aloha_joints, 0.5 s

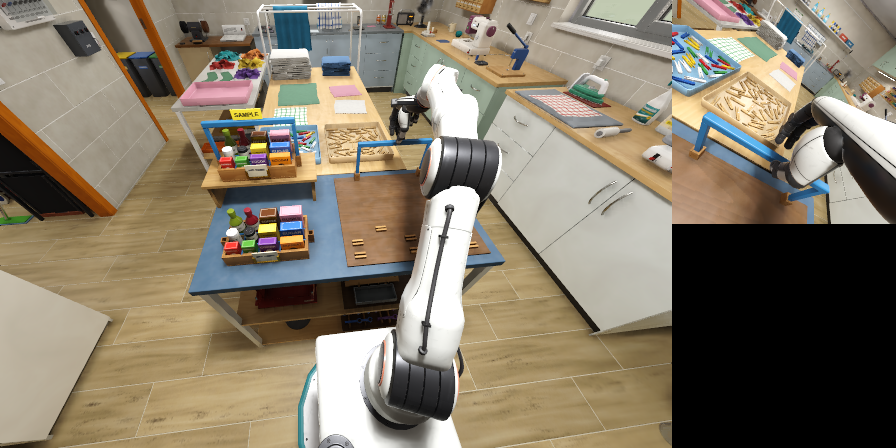R joints 19 38 58 7 49 -42, 854 -199 222, 14 0 -99, 99 -1 14, 33, tips 22 38 176, 34 92 178, 9 94 178, -14 57 94, -30 56 85. Torso joints 484. Base. Camera 19 147 686, 64 -7 -76, -11 -99 0
[0.337, 0.669, 1.007, 0.121, 0.862, -0.725, 0.24, 0.022, 0.038, 0.176, 0.034, 0.092, 0.178, 0.009, 0.094, 0.178, -0.014, 0.057, 0.094, -0.030, 0.056, 0.085, 0.484, 0.000, 0.000, 0.000]

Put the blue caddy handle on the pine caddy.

[0.337, 0.674, 1.066, 0.169, 0.790, -0.740, 0.21, 0.022, 0.042, 0.176, 0.034, 0.089, 0.178, 0.009, 0.091, 0.177, -0.015, 0.057, 0.093, -0.029, 0.055, 0.085, 0.484, 0.000, 0.000, 0.000]
